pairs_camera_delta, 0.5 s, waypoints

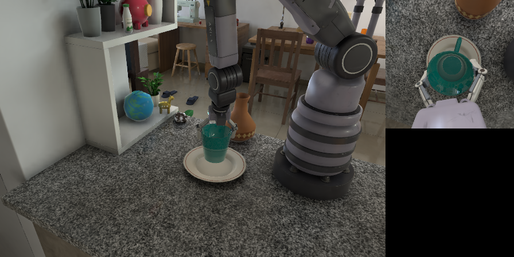R 63 19 760, -4 66 75, 100 -2 7, 79. Camera 493, 2 -87 -49

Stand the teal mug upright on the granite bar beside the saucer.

position x=-8 y=+7 z=-14 rotation rx=+0.1 ry=-4.3 rz=-2.4 grip=-3
